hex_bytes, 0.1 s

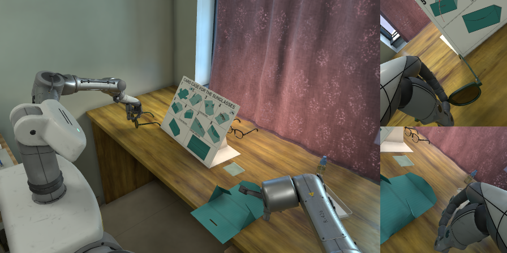R 256 696 650, -4 99 9, 52 -6 85, 0, tips 19 46 120, 22 59 122, 7 50 66, -11 47 59. L -280 768 1367, 0 100 0, -87 0 -50, 0, tips 18 -42 122, 20 -58 124, 7 -48 70, -11 -45 62. Base. Camera 1565, 1 51 86, 100 -2 0

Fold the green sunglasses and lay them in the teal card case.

800800800800800800FED80381C7F57FF7DE7F68007F68218007F281A7FC8807A1800800800FFF800800800800800800800800800800800800800800800
